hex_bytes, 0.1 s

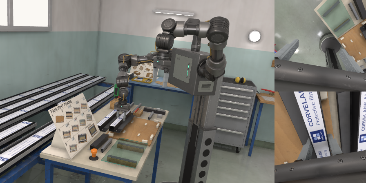R -48 709 1861, 0 100 -2, -97 0 26, 40. L 145 283 1327, 0 100 0, -36 0 93, 110. Base. Camera 1593, 3 25 97, 99 -11 0

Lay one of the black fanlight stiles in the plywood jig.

7FE7FF81D800800800FFF800800800800800800000800800800
